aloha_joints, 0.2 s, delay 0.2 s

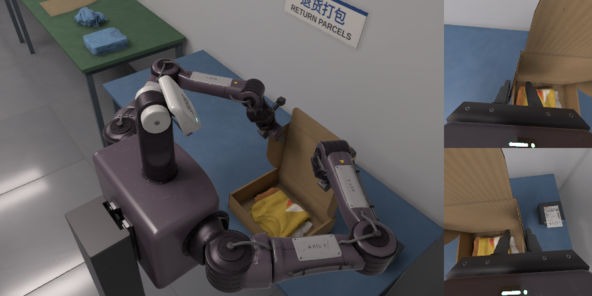R joints 91 36 -91 94 -71 -28 147, 625 -135 1101, 56 -2 -83, -4 -100 0, 33. L joints 95 40 -96 94 -65 -23 138, 637 154 1103, 56 -3 -83, -5 -100 0, 33. Torso joints 845. Base. Camera -192 -499 2042, 46 54 -70, 78 -62 4
[1.649, 0.691, -1.672, 1.647, -1.126, -0.406, 2.408, 0.30, 1.597, 0.621, -1.597, 1.649, -1.245, -0.495, 2.560, 0.30, 0.845, 0.000, 0.000, 0.000]

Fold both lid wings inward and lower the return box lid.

[1.645, 0.635, -1.665, 1.623, -1.171, -0.444, 2.509, 0.27, 1.598, 0.557, -1.592, 1.604, -1.298, -0.514, 2.653, 0.26, 0.845, 0.000, 0.000, 0.000]
